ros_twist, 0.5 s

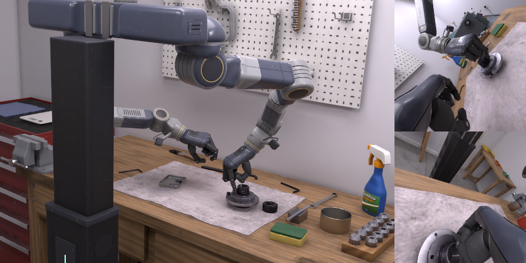R 426 -122 69, 1 0 -100, -82 57 0, 0, tips 21 44 80, 17 48 124, 6 43 74, -10 40 66, -22 39 60. L 503 38 101, 40 -32 -86, -15 90 -40, 9, tips 18 -30 106, 18 -64 108, 6 -44 74, -10 -40 66, -21 -39 60. Base. Camera -932 -956 677, 78 57 -26, 60 -80 4

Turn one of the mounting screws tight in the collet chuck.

right_twist: {linear: {x: -0.002, y: 0.003, z: 0.001}, angular: {x: -0.01, y: 0.00, z: 1.31}}
right_gripper: {position: 0.000}
right_thumb: {thumb_x: 0.000, thumb_y: 0.000, thumb_z: 0.000}
right_index: {index_x: 0.000, index_y: 0.002, index_z: 0.002}
right_middle: {middle_x: 0.000, middle_y: 0.000, middle_z: 0.000}
right_ring: {ring_x: 0.000, ring_y: 0.000, ring_z: 0.000}
right_little: {little_x: 0.000, little_y: 0.000, little_z: 0.000}
left_twist: {linear: {x: 0.000, y: 0.002, z: 0.000}, angular: {x: 0.00, y: 0.00, z: 0.00}}
left_gripper: {position: 0.008}
left_thumb: {thumb_x: 0.000, thumb_y: 0.000, thumb_z: 0.000}
left_index: {index_x: 0.000, index_y: 0.000, index_z: 0.000}
left_middle: {middle_x: 0.000, middle_y: 0.000, middle_z: 0.000}
left_ring: {ring_x: 0.000, ring_y: 0.000, ring_z: 0.000}
left_little: {little_x: 0.000, little_y: 0.000, little_z: 0.000}
cmd_vel: {linear: {x: 0.000, y: 0.000}, angular: {z: 0.000}}
